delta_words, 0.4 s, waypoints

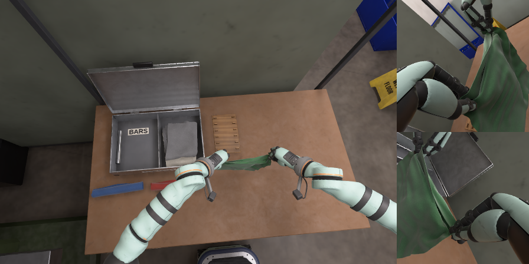R 262 783 192, -16 97 19, -62 -25 74, 0, tips 12 39 105, 20 41 105, 2 39 106. L 86 784 183, 18 97 17, -69 24 -68, 0, tips 14 -33 104, 19 -44 106, 3 -38 106. Base. Camera 1891, 0 94 35, 100 0 0

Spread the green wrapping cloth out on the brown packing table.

R right 2 down 1 away 1 tipaway 0t503521491i496487494m503492496 L left 2 tipaway 0t504467481i496524487m501512493 B500500500
